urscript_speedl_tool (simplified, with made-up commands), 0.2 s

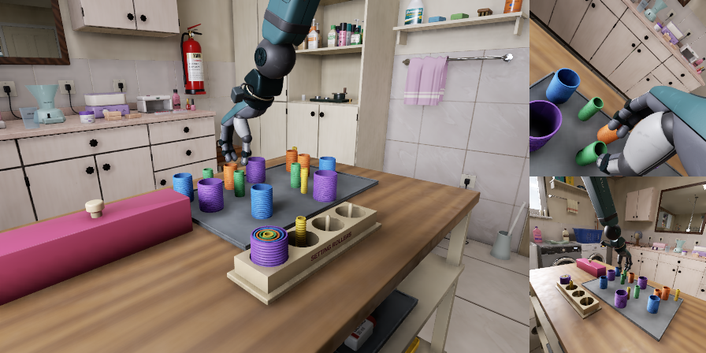R -64 175 695, 0 100 0, -65 0 76, 33, tips 15 23 124, 24 71 125, 6 71 126. Camera 274, -1 30 95, 100 2 0

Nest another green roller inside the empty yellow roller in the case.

speedl(in_tool([-0.003, -0.004, 0.025, 0.00, 0.00, 0.00]), a=5)
rq_move(167)
set_thumb([0.000, 0.000, 0.000])
set_index([0.000, 0.000, 0.000])
set_middle([0.000, 0.000, 0.000])
